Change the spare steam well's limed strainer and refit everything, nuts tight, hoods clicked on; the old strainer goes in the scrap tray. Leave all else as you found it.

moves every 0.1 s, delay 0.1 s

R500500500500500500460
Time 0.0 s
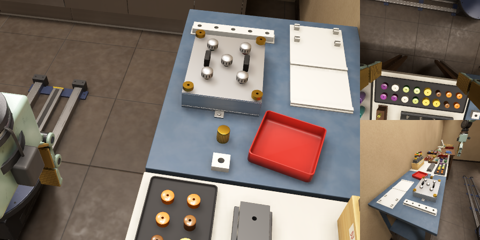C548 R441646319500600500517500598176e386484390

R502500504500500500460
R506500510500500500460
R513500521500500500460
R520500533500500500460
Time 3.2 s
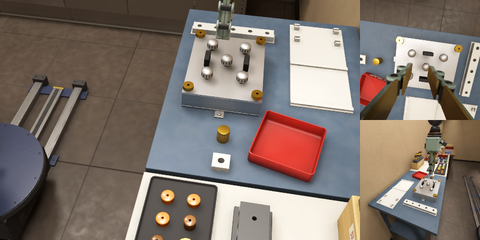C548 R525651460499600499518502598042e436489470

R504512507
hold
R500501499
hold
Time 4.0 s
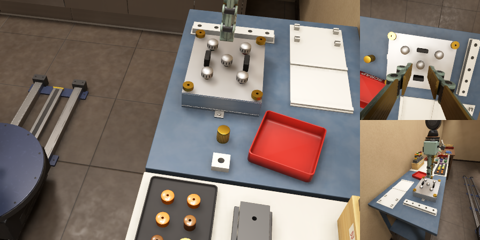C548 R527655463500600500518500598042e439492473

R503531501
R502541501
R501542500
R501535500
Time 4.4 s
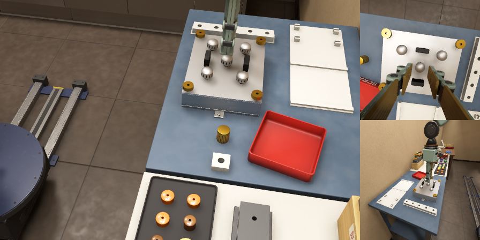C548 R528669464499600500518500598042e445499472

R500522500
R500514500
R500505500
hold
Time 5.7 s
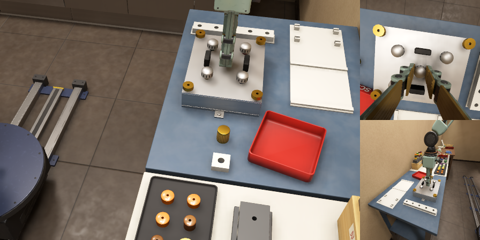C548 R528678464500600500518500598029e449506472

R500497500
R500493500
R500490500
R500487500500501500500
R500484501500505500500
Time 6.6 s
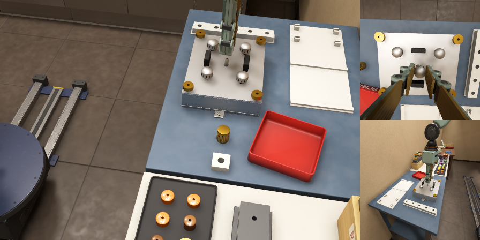C548 R529668466501600500532500595029e445500474

R508496550500527500500
R509500553500528499500
R509503552501529500500
R509505552501530500500
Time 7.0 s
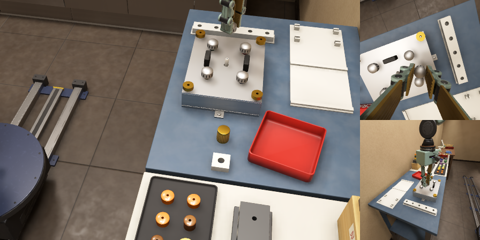C548 R532666489499600499569501572029e447502490

R510507552501529499500
R508511551501529499500
R508514550501529499500
R508520547501529499500
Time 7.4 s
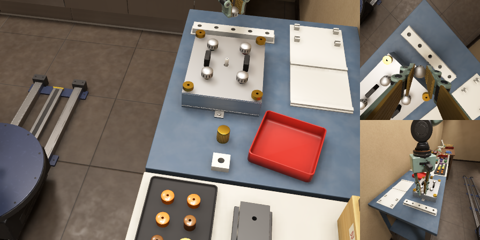C548 R536669510499600499593501536029e450508503

R508527543501529499500
R506536535501528498500
R504541525501526498500
R503537513502519498500
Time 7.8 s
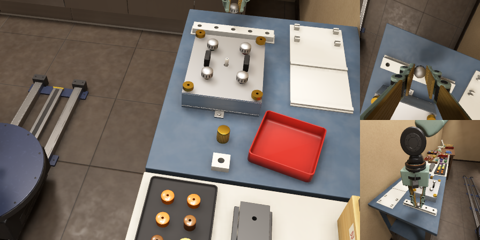C548 R539679526498600499600502501029e453517511

R501529504502510499500
R500520500
R500512499501501499513
R499505499
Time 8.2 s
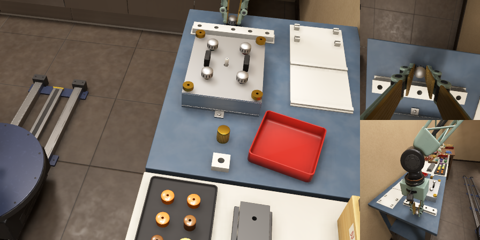C548 R540693529499600500598501482029e457526514

hold
hold
hold
hold
R500497499
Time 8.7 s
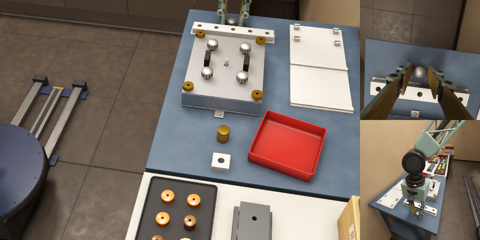C548 R540694529500600500598500482042e457526513

R500491499
R500482498
R501474496
R502465486
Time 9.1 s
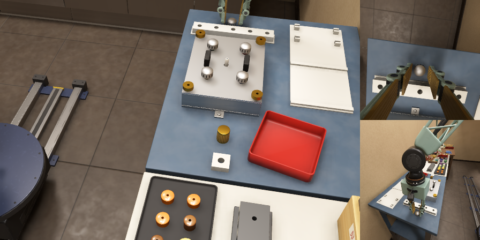C548 R540690529500600500598500482042e456523513

R501460476
R501464464
R502472457
R503482451
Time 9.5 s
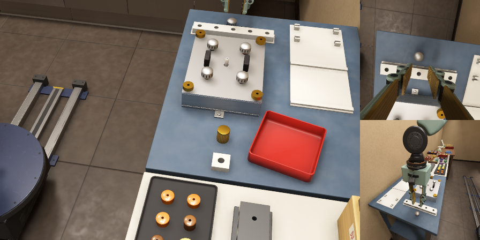C548 R540675520501600500598499482042e452512507

R503488449
R503492448
R503495447
R503499448
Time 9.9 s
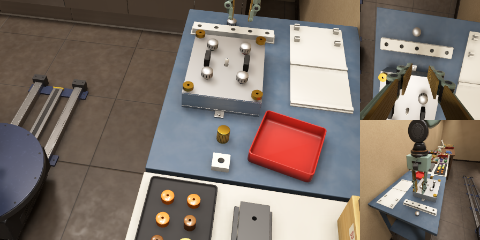C548 R541669499500600501598500482042e451508493

R503502451
R502506463
R501509475
R501516489
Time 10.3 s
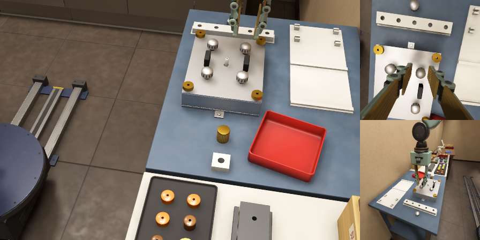C548 R542669479500600502598501482042e451509481

R500521496
R500519501
R500512501
R500504500
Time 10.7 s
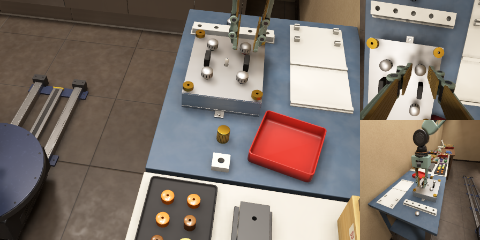C548 R542677476499600501598501482042e454514479

hold
hold
R500500500499500500460
R500500500499500500460
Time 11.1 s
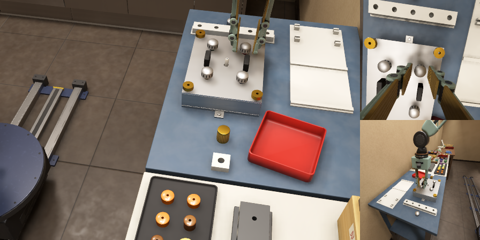C548 R542678476500600500598500482042e454514480

R500500501500500500460
hold
hold
R500500500
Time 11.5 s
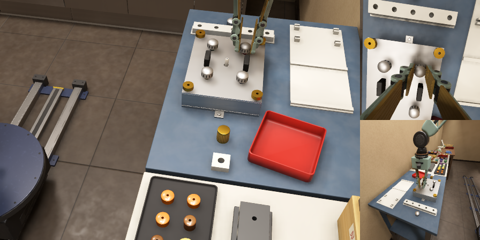C548 R542678476500600500598500482029e454515480

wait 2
R500497500
R500494500
R500491500
R500488500
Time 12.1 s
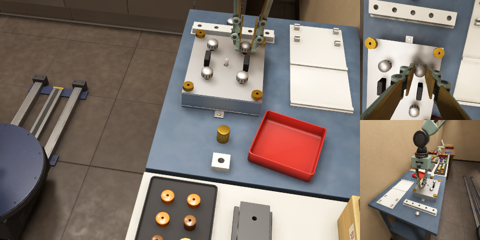C548 R542676476500600500598500482029e454514480

R500485501
R501482504
R504485514
R508491526
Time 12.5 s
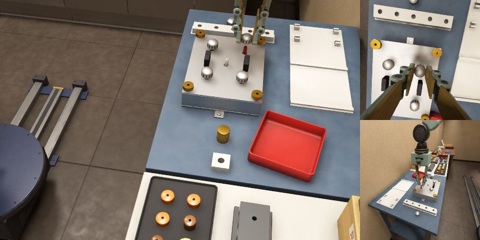C548 R543669478500600500598500482029e452510481

R510499536
R511505540
R510518535
R508530527
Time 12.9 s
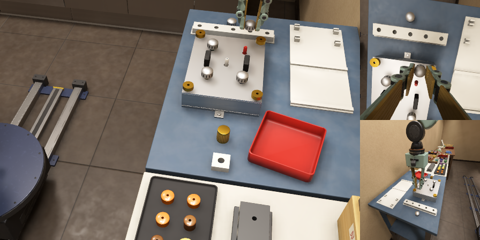C548 R547670492499600499598501482029e453512489

R505541517
R503544510
R501539504
R501530501
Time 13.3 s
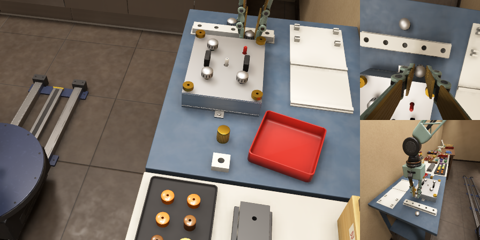C548 R549686499499600499598501482029e459524494

R500518500
R500511500500500499513
R499505500
hold
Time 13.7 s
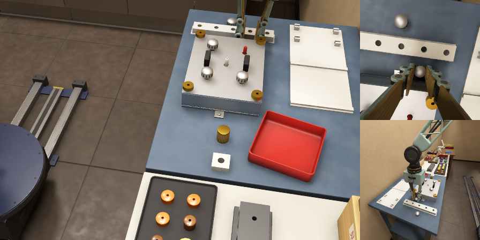C548 R549694499500600500598500482031e462530494

hold
hold
hold
R500497499
R500491499
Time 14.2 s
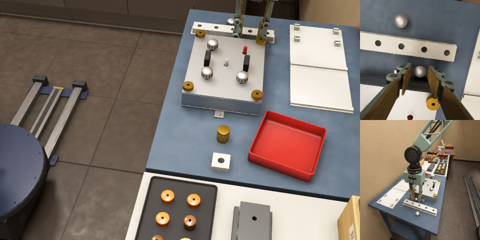C548 R549694499500600500598500482042e461530494

R500482500
R499474500
R496464497
R491458494
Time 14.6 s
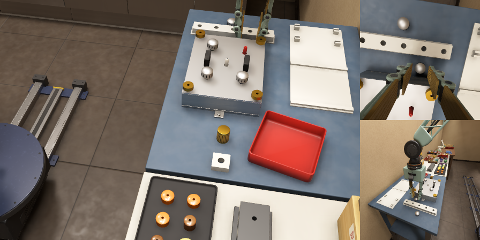C548 R548683499500600500598500482042e458522494

R484459489
R476467485
R469480479
R463489475
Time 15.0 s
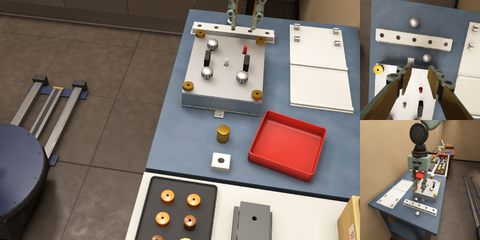C548 R541670494501600500598499482042e452510491

R459496473
R460500473
R468505479
R478511485
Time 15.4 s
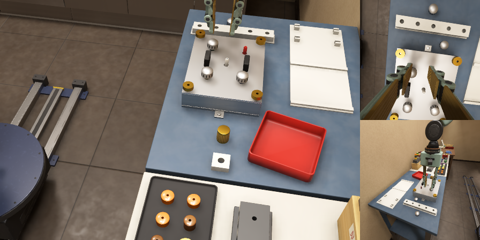C548 R524669483502600500598498482042e444498485

R489517493
R497521498
R500519500
R500512500
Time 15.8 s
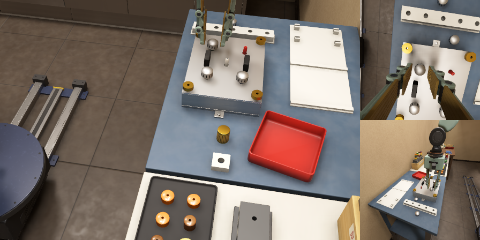C548 R520676480500600500598500482042e445499482

R500505500
hold
hold
R500499500500500500460
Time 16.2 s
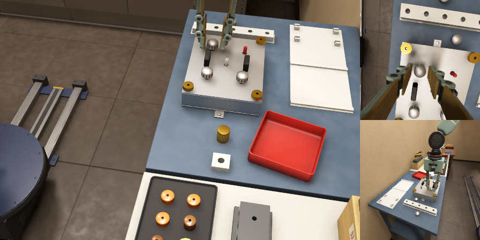C548 R520678480500600500598500482042e447501482

R500500500500500500460
R500500500500500500460
R500500500500500500464
hold
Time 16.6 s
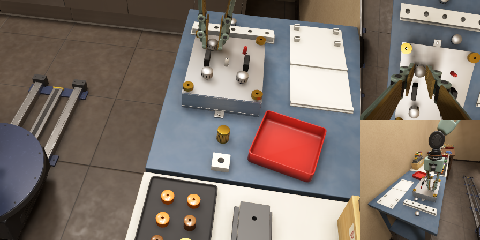C548 R520678480500600500598500482029e447501482

hold
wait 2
R500497500
R500494500
R500490500
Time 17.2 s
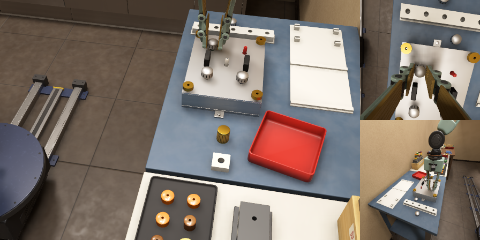C548 R520677480500600500598500482029e446501482

R500487500
R500485501
R500484505
R501486516
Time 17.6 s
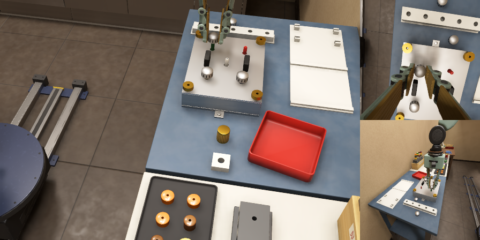C548 R520671481500600500598500482029e443497483

R502490528
R503498537
R503505540
R503518535
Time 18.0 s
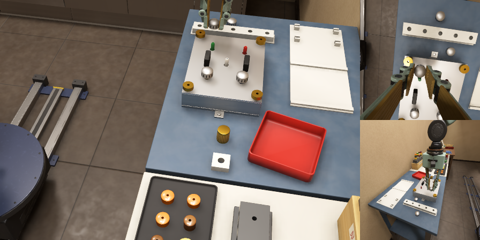C548 R521669493500600499598500482029e443496489

R502530528
R502540518
R501544511
R500539504
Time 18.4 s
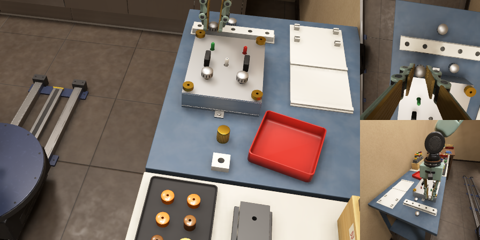C548 R522684504499600499598501482029e450507498

R500530500
R500518499
R499511500501500499513
R499505500
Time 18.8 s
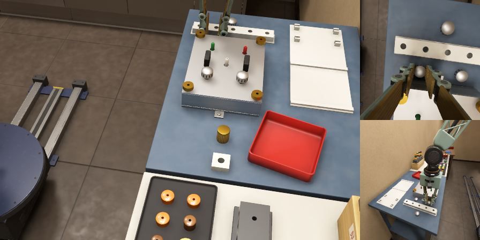C548 R522693504500600500598500482029e453513498

hold
hold
hold
hold
hold
